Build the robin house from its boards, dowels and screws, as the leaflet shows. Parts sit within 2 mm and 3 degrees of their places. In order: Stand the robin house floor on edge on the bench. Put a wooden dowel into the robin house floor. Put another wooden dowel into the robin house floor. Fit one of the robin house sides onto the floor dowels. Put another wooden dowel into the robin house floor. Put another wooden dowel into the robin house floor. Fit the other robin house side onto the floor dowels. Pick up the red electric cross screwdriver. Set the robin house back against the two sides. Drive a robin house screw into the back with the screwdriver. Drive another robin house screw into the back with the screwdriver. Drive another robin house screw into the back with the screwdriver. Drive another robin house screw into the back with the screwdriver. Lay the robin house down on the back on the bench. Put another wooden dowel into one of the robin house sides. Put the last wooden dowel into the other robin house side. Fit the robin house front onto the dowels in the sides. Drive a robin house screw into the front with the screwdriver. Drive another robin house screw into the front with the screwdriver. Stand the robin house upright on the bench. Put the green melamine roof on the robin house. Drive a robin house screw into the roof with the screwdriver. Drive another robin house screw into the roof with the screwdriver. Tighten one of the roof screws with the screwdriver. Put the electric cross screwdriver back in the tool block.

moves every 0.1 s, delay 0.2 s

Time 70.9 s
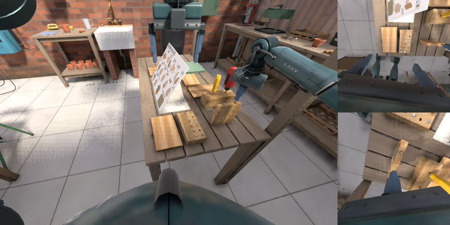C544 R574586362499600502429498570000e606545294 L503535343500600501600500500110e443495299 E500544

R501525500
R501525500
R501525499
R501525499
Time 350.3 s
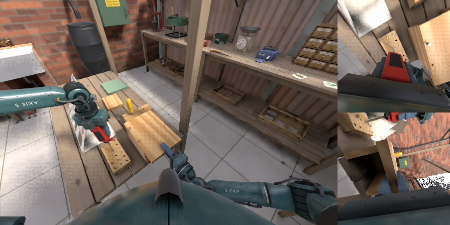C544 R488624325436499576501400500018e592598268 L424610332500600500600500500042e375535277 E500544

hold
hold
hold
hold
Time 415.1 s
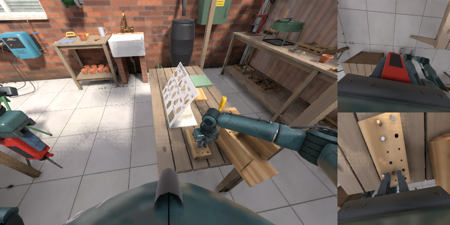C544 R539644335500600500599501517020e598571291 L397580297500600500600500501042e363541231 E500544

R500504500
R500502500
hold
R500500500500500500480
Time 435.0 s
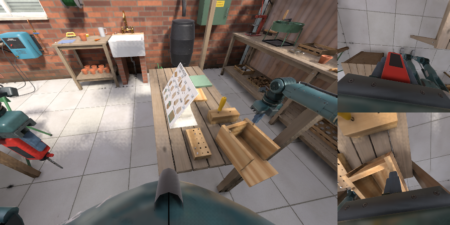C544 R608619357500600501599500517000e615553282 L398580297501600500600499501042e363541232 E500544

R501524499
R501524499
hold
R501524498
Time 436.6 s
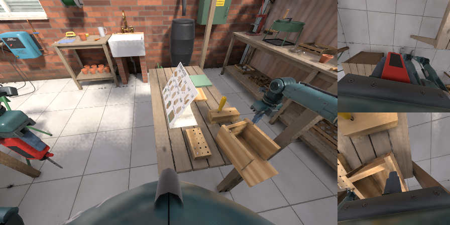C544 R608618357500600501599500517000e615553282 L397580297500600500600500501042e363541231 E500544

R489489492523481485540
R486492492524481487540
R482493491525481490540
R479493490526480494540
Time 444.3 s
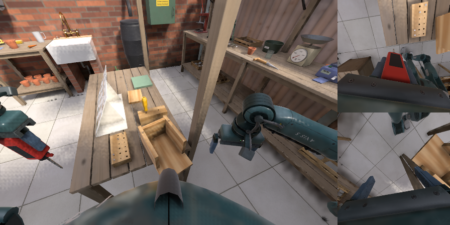C544 R551605305500600500401500512110e616567272 L397580297500600500600500501042e362540231 E500544

B518467504
B516469504
B515472503
B513476503
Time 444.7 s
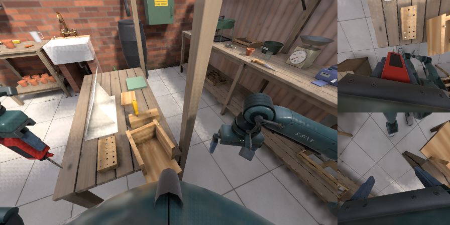C544 R551605305500600500401500512110e616567272 L397580297500600500600500501042e362540231 E500544

B511480502
B509484502
B506489501
B503494501
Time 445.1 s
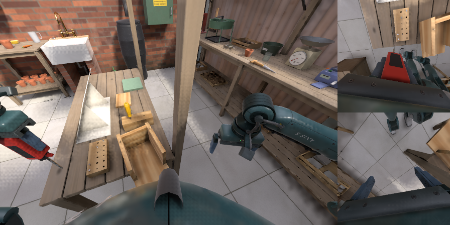C544 R551605305500600500401500512110e616567272 L397580297500600500600500501042e362540231 E500544

B501497501
B501497502
B501494505
B502489509
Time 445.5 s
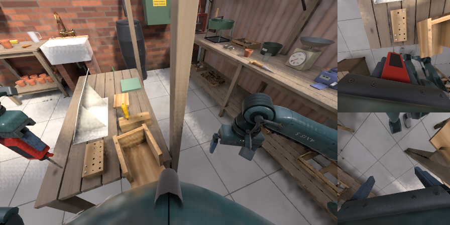C544 R551605305500600500401500512110e616567272 L397580297500600500600500501042e363540231 E500544

B503484514
B504480517
B505476520
B506473522
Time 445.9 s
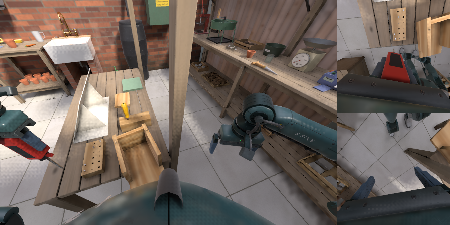C544 R551604305501600500401501512110e617567272 L397580297501600500600499501042e363540231 E500544

B507470525
B507468528
B507466530
B508464532
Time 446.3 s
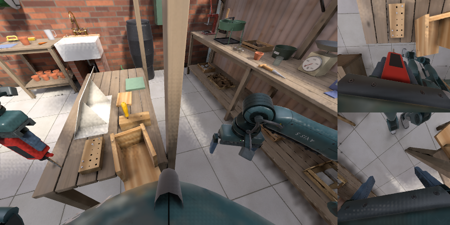C544 R551605305500600500401500512110e616567272 L397580297501600500600499501042e363541231 E500544

B508462532
B508461534
B508461534
B509461533
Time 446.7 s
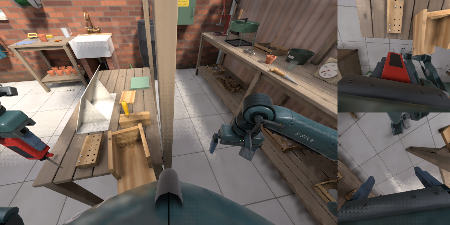C544 R551604305501600500401501512110e617567272 L397580297501600500600499501042e363541231 E500544

B509462532
B508463532
B507465531
B507466529
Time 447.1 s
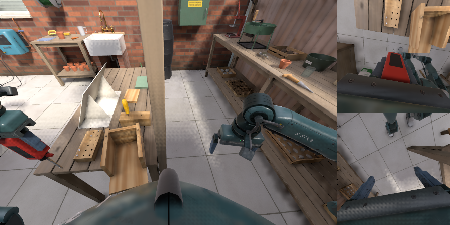C544 R551604305500600500401501512110e616567272 L397580297501600500600499501042e363541231 E500544

B507468527
B506471525
B505475522
B505478519
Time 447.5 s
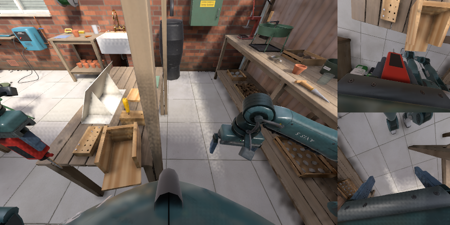C544 R551604305500600500401500512110e616567272 L397580297501600500600499501042e363541231 E500544

B504482516
B503486513
B502490509
B501494505
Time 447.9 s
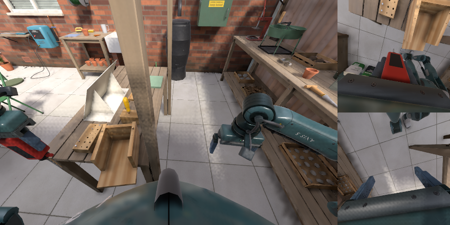C544 R551605305500600500401500512110e616567272 L397580297500600500600500501042e362540231 E500544

hold
B500497504
B501493509
B502487516
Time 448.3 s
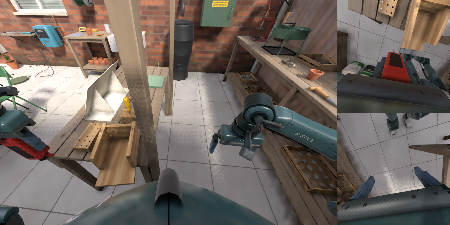C544 R551605305500600500401500512110e616567272 L397580297500600500600500501042e362540231 E500544

B503483521
B503479526
B504476531
B505472536
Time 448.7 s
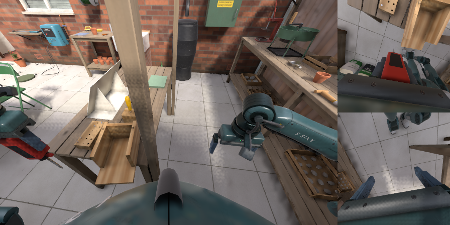C544 R551605305500600500401500512110e616567272 L397580297501600500600499501042e363540231 E500544

B506469540
B506467543
B507465545
B507463547
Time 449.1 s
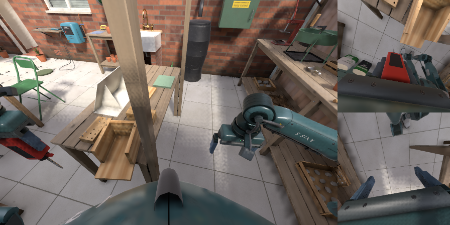C544 R551604305500600500401501512110e616567272 L397580297501600500600499501042e363541231 E500544

B507462549
B507462550
B507462550
B507462549
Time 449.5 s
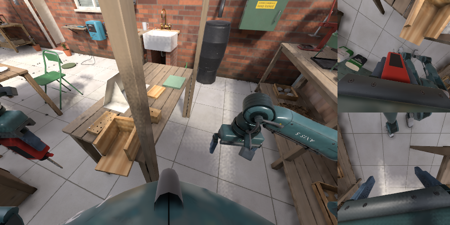C544 R551605305500600500401500512110e616567272 L397580297501600500600499501042e363541231 E500544

B507462548
B507464547
B507466544
B506468541
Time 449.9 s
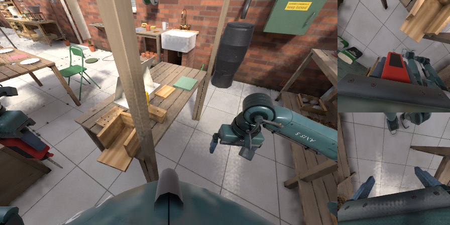C544 R551604305500600500401501512110e616567272 L397580297501600500600499501042e363541231 E500544

B505471537
B504475533
B504478529
B503482524
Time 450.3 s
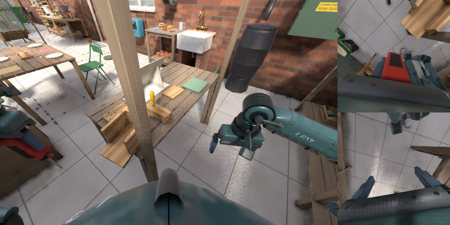C544 R551605305500600500401500512110e616567272 L397580297500600500600500501042e362540231 E500544

B502486518
B502491512
B501495506
B501497503
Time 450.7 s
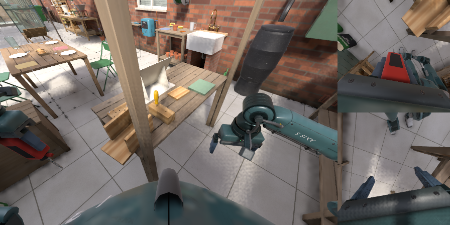C544 R551605305500600500401500512110e616567272 L397580297500600500600500501042e362540231 E500544

B501495506
B502490512
B504484519
B505479525
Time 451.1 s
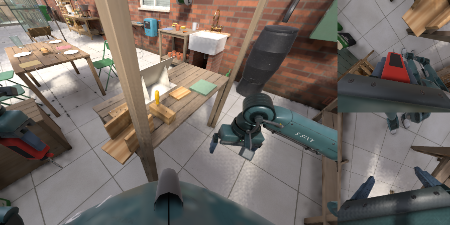C544 R551604305500600500401501512110e617567272 L397580297501600500600499501042e363540231 E500544

B507475530
B508471535
B509467539
B510465542
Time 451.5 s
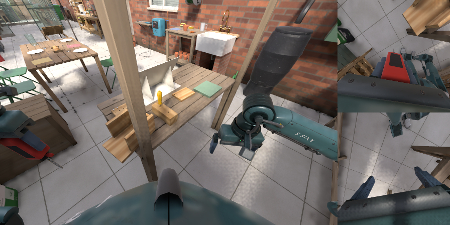C544 R551605305501600500401501512110e616567272 L397580297501600500600499501042e363541231 E500544

B510464544
B510463545
B510462546
B511463544
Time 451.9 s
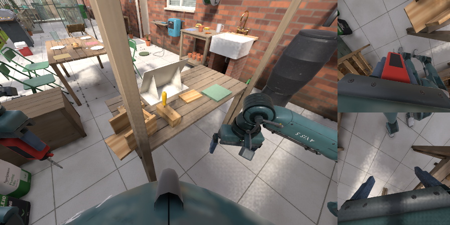C544 R551605305500600500401500512110e616567272 L397580297500600500600500501042e362541231 E500544

B510466541
B509468539
B508470536
B507474531
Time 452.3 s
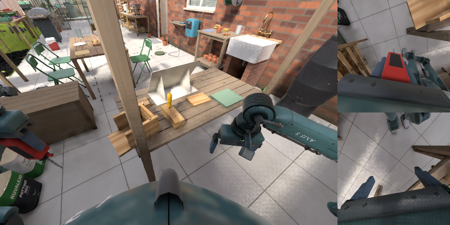C544 R551605305500600500401500512110e616567272 L397580297500600500600500501042e362541231 E500544

B506479526
B504484520
B502489513
B501494507
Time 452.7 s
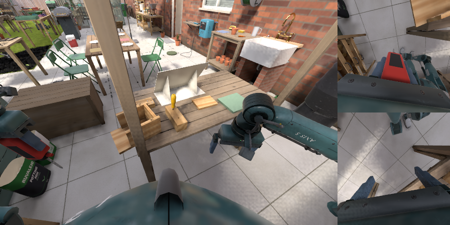C544 R551605305500600500401500512110e616567272 L397580297500600500600500501042e362541231 E500544

B501498503
B501496504
B502491508
B504486514
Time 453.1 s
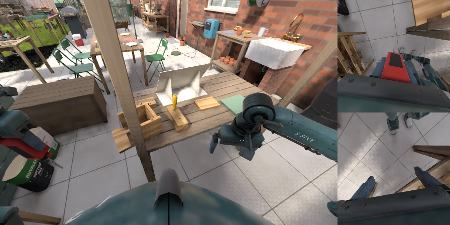C544 R551605305500600500401500512110e616567272 L397580297500600500600500501042e362540231 E500544

B505482518
B506478522
B507474525
B508471529
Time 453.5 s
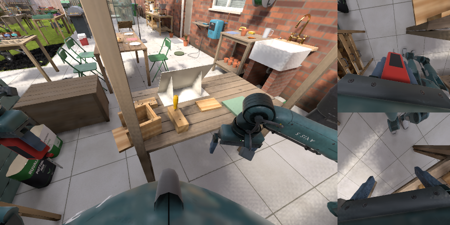C544 R551605305500600500401500512110e616567272 L397580297500600500600500501042e362540231 E500544

B509468532
B510466534
B511464536
B511462538
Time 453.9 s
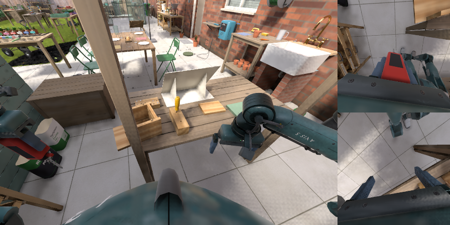C544 R551605305500600500401500512110e616567272 L397580297500600500600500501042e362541231 E500544

B511461539
B511461539
B511462538
B511463537
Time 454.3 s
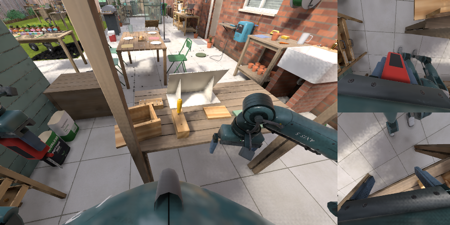C544 R551605305500600500401500512110e616567272 L397580297501600500600499501042e363541231 E500544

B511464536
B510466534
B509468532
B508471530
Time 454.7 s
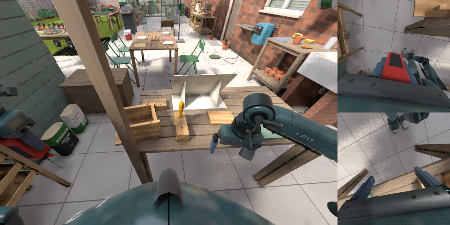C544 R551605305500600500401500512110e616567272 L397580297500600500600500501042e362541231 E500544

B507474526
B506477522
B505481519
B504486515
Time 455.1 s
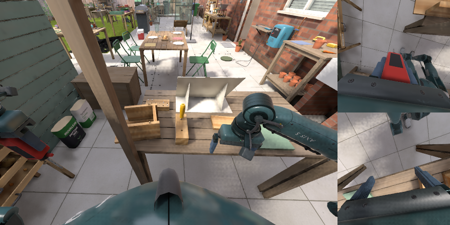C544 R551605305500600500401500512110e616567272 L397580297500600500600500501042e362541231 E500544

B503491510
B502495505
hold
hold
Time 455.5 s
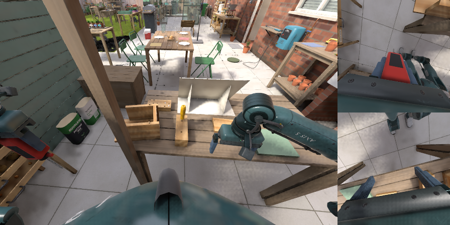C544 R551605305500600500401500512110e616567272 L397580297500600500600500501042e362540231 E500544

hold
R503503505e503494500
R508507511e505490499
R515512519e506492496
